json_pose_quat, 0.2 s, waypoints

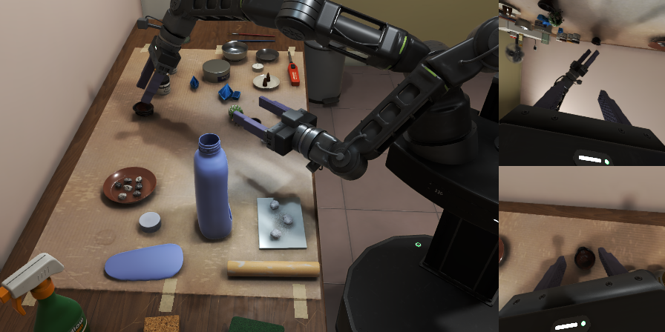R 350 -860 82, 46 -27 -85, -50 -86 0, 69. L 330 -486 176, -5 -100 0, 100 -5 -1, 72. Camera 1007 99 781, -57 -50 -65, -66 75 0
{"right": {"position": [0.350, -0.860, 0.082], "rotation": [0.072, 0.928, -0.251, 0.266], "gripper": 0.069}, "left": {"position": [0.330, -0.486, 0.176], "rotation": [0.486, 0.511, 0.490, -0.512], "gripper": 0.072}}

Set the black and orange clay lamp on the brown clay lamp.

{"right": {"position": [0.330, -0.816, 0.127], "rotation": [0.071, 0.928, -0.250, 0.266]}, "left": {"position": [0.330, -0.487, 0.175], "rotation": [0.486, 0.512, 0.491, -0.511]}}
